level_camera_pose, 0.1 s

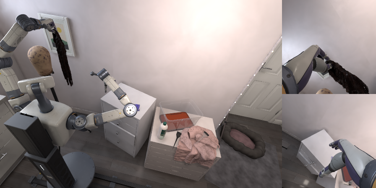R -205 800 991, 0 100 0, 23 0 97, 96, tips 15 -12 123, 21 106 124, 4 106 125, -13 107 122, -28 104 102. L -590 409 1111, 14 82 56, -19 57 -80, 0, tips 11 -37 125, 17 -52 126, 7 -45 63, -10 -43 56, -22 -42 51. Base. Camera 1257, 6 65 76, 100 -9 0
R449700498500600500523500597096t500500500i500500500m500500500r500500500l500500500 L352602528514582556481557420000t500500500i500500500m500500500r500500500l500500500 B500500500

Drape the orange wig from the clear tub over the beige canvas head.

L351602529514582556481558420000t507469486i506530484m500500501l501500500
